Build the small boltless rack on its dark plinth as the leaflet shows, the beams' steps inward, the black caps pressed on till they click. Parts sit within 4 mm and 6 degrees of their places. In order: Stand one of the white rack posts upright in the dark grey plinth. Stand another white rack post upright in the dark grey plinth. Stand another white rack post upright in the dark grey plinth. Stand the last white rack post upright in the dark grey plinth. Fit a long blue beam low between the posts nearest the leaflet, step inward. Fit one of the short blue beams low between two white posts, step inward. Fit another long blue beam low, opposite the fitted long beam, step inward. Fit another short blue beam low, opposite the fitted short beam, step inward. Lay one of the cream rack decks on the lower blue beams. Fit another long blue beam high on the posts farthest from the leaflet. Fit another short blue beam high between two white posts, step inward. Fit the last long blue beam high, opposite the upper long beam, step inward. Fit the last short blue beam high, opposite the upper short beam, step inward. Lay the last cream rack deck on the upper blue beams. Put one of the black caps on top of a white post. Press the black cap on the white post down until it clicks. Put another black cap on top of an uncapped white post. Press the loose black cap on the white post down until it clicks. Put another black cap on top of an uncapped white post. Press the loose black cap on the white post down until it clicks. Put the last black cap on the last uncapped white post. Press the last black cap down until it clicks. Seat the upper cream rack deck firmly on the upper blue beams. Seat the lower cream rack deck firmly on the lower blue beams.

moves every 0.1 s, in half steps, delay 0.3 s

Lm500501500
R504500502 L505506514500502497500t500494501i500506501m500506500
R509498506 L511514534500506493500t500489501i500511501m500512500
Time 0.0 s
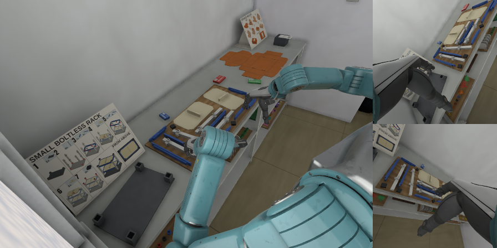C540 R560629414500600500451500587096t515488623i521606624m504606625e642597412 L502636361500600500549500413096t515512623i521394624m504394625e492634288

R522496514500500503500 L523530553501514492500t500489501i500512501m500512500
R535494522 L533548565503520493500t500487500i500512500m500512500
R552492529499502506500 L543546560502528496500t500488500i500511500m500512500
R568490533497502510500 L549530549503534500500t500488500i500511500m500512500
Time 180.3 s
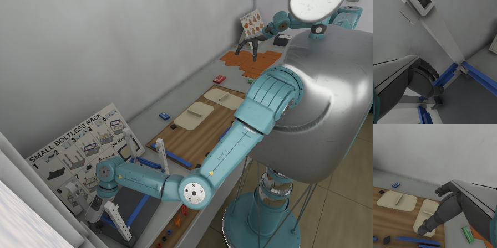C540 R573617522468592477439498579096t515488623i521606624m504606625e677574507 L417678335503600505553494584025t515473624i521433625m504432625e500627333

L502500503
hold
L501500502
hold
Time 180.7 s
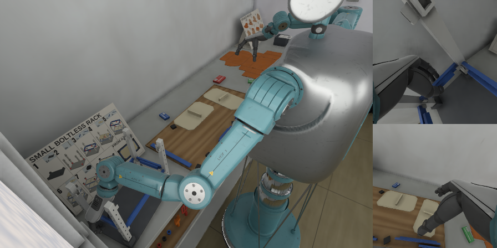C540 R573617522468592477439498579096t515488623i521606624m504606625e677574507 L418678336503600505553494584024t515472624i521433625m504432625e500627333

Lt500501500
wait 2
L502476503i500501500m500501500
L505456511501500502500
L520452532505498507500
L538464557506498508500
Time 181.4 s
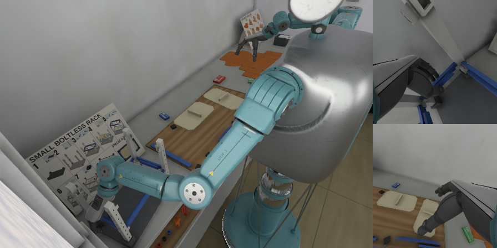C540 R573617522468592477439498579096t515488623i521606624m504606625e677574507 L418675337503600505553494584025t515473624i521433625m504433625e500627332

L549468576506498508500
L552466581506498508500e519522513
L552466583505498507500e511518519
L550468585502498503500
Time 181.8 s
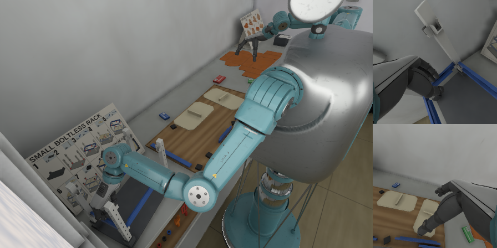C540 R573617522468592477439498579096t515488623i521606624m504606625e677574507 L424668347498600508553494585024t515473624i521434625m504433625e504630332

L544472579501498502500
L536476568501498502500
L531480564501500502500e522538587
L531482568503500500500e549554642
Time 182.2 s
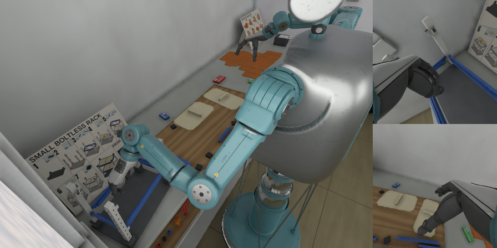C540 R573617522468592477439498579096t515488623i521606624m504606625e677574507 L435661364493599510552495586024t515473624i521434625m504433625e506634338

L536484575502498499500e551542652
L536486582e542518629
L533492592497498500500e533502609
L528502598497496500500e526494592
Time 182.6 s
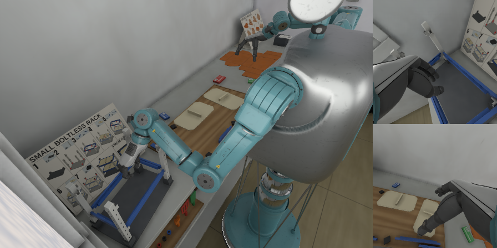C540 R573617522468592477439498579096t515488623i521606624m504606625e677574507 L441657378492599512551494586024t515473624i521434625m504433625e513642361

L524514600497496500500
L518530598496496498500
L510544594495496496500
L506560584494496495500e491480536
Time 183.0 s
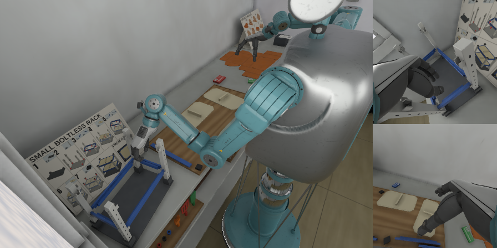C540 R573617522468592477439498579096t515488623i521606624m504606625e677574507 L448657398493599510549495587024t515473624i521434625m504433625e519642381

L500574573494498495500e481480525
L499582557494498495500e478482518
L500584544494496495500e481480521
L502574530495496493500e481480518
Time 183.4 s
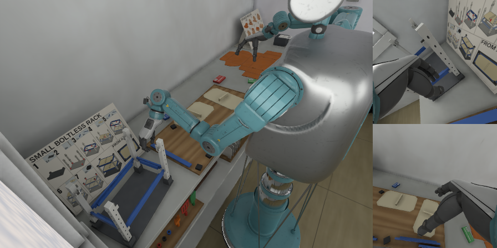C540 R573617522468592477439498579096t515488623i521606624m504606625e677574507 L449669416496600505546498589024t515473624i521434625m504433625e517637390

L502562523497498495500e482482515
L499540513e486488508
L500518503
hold
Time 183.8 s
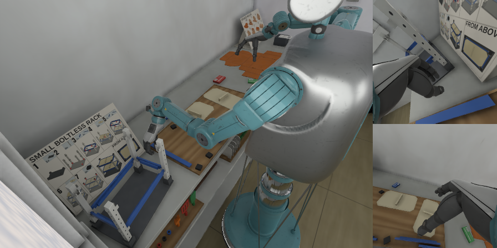C540 R573617522468592477439498579096t515488623i521606624m504606625e677574507 L449684423500600500544500590024t515473624i521434625m504433625e513633395

hold
L500500500
B500498499
B502490496
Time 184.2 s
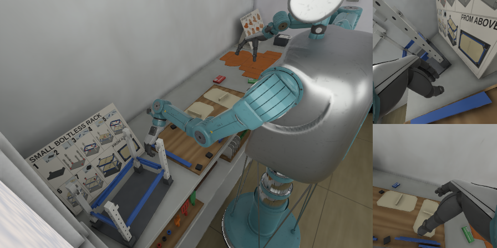C540 R573617522468592477439498579096t515488623i521606624m504606625e677574507 L449686424500600500544500590024t515473624i521434625m504433625e512633395

B504476492
B506461487
B507450483
B508446480
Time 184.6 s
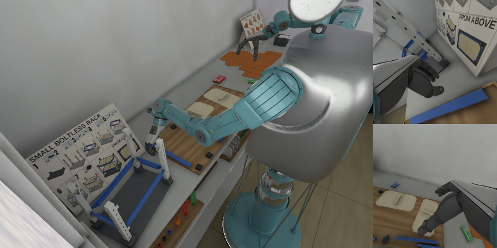C540 R576617525468592478440498580096t515488623i521606624m504606625e681574510 L452687429500600501545499589024t515473624i521434625m504433625e515633400

B508447481
B507454483
B505465488
B503480493
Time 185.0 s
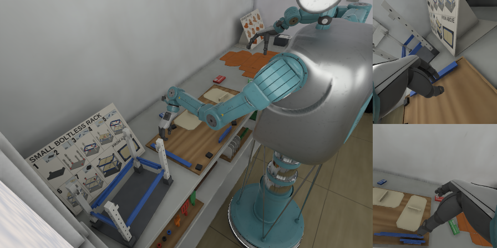C540 R598617546466592479444498583096t515488623i521606624m504606625e700574523 L468686456500600500550500586024t515473624i521434625m504433625e529633423

B501491497
B503488495
B507474490
B511459484
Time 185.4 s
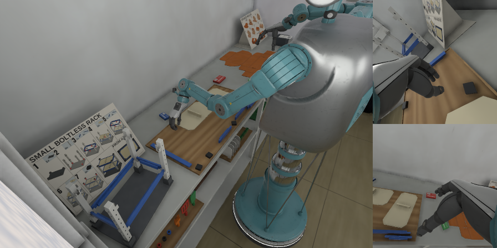C540 R608617555465592480446498584096t515488623i521606624m504606625e710574529 L476686468500600500553500585024t515473624i521434625m504433625e536633433

B512449481
B513446480
B512450482
B510460485
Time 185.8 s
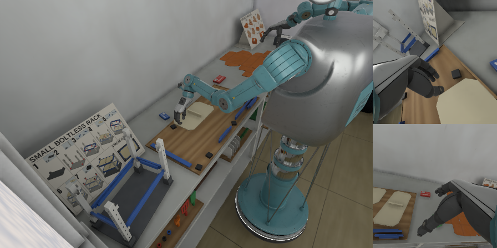C540 R622618568465592481450498587096t515488623i521606624m504606625e723574539 L487687488500600500556500583024t515473624i521434625m504433625e545633450

B507473489
B503488495
hold
hold
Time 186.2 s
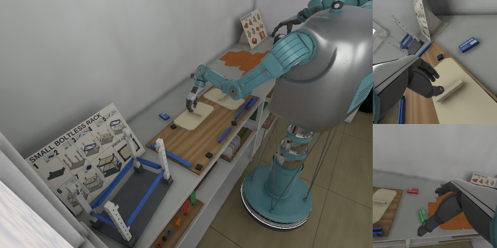C540 R640618584464592483454498589096t515488623i521606624m504606625e739574549 L501686509500600500560500580024t515473624i521434625m504433625e557633469

hold
hold
hold
hold
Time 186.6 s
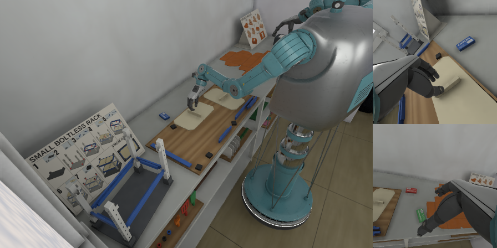C540 R640617583464592483454498589096t515488623i521606624m504606625e739574549 L501687509500600500560500580024t515473624i521434625m504433625e557633469

hold
hold
L501516502
L503534500
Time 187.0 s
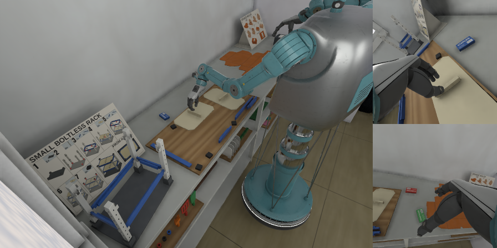C540 R640617583464592483454498589096t515488623i521606624m504606625e739574549 L501687509500600500560500580024t515473624i521434625m504433625e557633469

L501542502
L501540502500498500500
L500530500
L500522500
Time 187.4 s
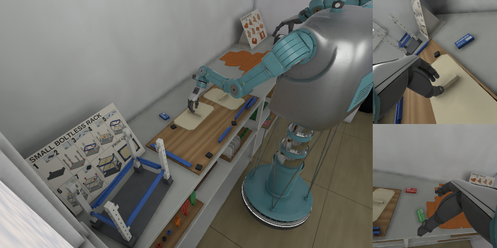C540 R640617583464592483454498589096t515488623i521606624m504606625e740574549 L501692509500600500560500580024t515473624i521434625m504433625e557632470

L500514500
hold
hold
L500500500
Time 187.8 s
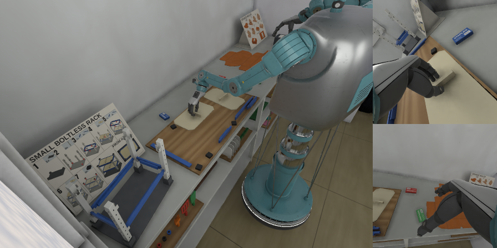C540 R640617583464592483454498589096t515488623i521606624m504606625e740574549 L501697509500600500559500581024t515473624i521434625m504433625e557630471

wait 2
Lt500490500i500511500m500511500
hold
Lt500492500
hold
Lt500496499i500503499m500503499
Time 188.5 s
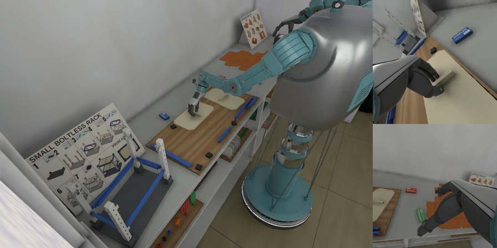C540 R640617583464592483454498589096t515488623i521606624m504606625e740574549 L501697509500600500559500580011t515467625i521441626m504441626e557630471

Lt500494498i500504499m500504499
Lt500492498i500505499m500505499
Lt500491497i500506499m500506498
Lt500489497
Lt500488496i500506498m500506497
hold
